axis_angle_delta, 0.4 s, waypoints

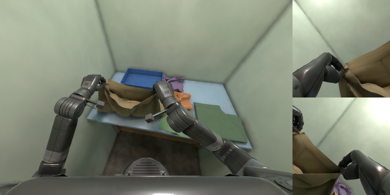R 425 -48 295, 67 18 -72, 70 18 70, 0, tips 11 50 120, 21 52 124, 4 58 127, -12 50 122, -28 51 109. L 478 240 293, 69 -9 -72, -71 9 -69, 0, tips 15 -46 121, 18 -60 126, 4 -57 125, -12 -51 122, -28 -54 110. Base. Head 0 50. Camera 68 1 666, 64 0 -77, 0 -100 0

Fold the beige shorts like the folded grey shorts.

right position: 1.1 -0.2 -7.0; rotation: -0.21 0.98 0.00 8.5; thumb: 0.8 2.1 -1.1; index: -0.2 -1.5 -0.7; middle: 0.1 -1.1 -0.7; ring: 0.0 0.0 0.0; little: 0.0 0.0 0.0
left position: 1.2 -0.1 -6.9; rotation: 0.16 0.99 0.00 8.5; thumb: 0.5 -2.4 -1.3; index: 0.1 2.2 -0.9; middle: 0.1 0.9 -0.4; ring: 0.0 0.0 0.0; little: 0.0 0.0 0.0
base: 0.0 0.0 0.0
head: -0.1 0.0
